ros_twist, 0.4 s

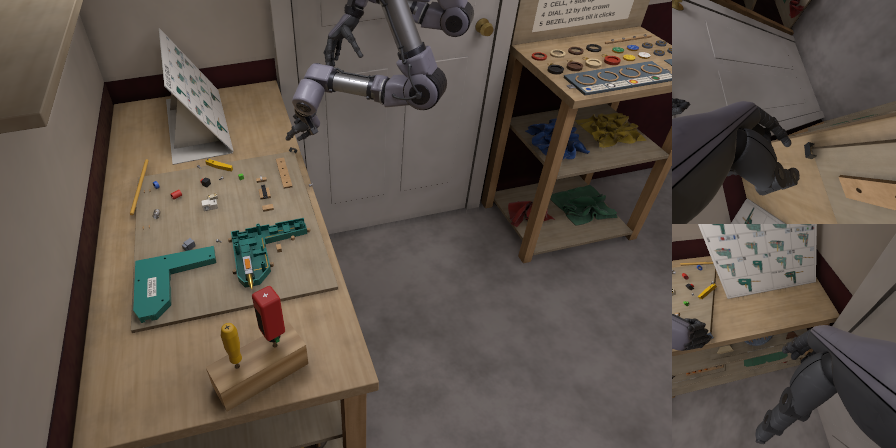R 222 -64 1048, -37 43 -82, 92 6 -39, 96, tips 15 -12 123, 26 105 124, 5 106 125, -16 106 122, -40 102 103. L 278 227 919, 67 9 -73, 28 89 36, 19, tips 15 -23 124, 22 -70 126, 5 -44 74, -11 -40 66, -27 -38 60. Base. Camera -395 1469 1846, 30 -67 -68, -93 -37 -4

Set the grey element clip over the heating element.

right_twist: {linear: {x: 0.000, y: 0.000, z: 0.000}, angular: {x: 0.00, y: 0.00, z: 0.00}}
right_gripper: {position: 0.096}
right_thumb: {thumb_x: 0.000, thumb_y: 0.000, thumb_z: 0.000}
right_index: {index_x: 0.000, index_y: 0.000, index_z: 0.000}
right_middle: {middle_x: 0.000, middle_y: 0.000, middle_z: 0.000}
right_ring: {ring_x: 0.000, ring_y: 0.000, ring_z: 0.000}
right_little: {little_x: 0.000, little_y: 0.000, little_z: 0.000}
left_twist: {linear: {x: 0.000, y: 0.001, z: -0.009}, angular: {x: 0.00, y: 0.00, z: 0.00}}
left_gripper: {position: 0.018}
left_thumb: {thumb_x: 0.000, thumb_y: 0.000, thumb_z: 0.000}
left_index: {index_x: 0.000, index_y: 0.003, index_z: 0.000}
left_middle: {middle_x: 0.000, middle_y: 0.000, middle_z: 0.000}
left_ring: {ring_x: 0.000, ring_y: 0.000, ring_z: 0.000}
left_little: {little_x: 0.000, little_y: 0.000, little_z: 0.000}
cmd_vel: {linear: {x: 0.000, y: -0.001}, angular: {z: 0.000}}
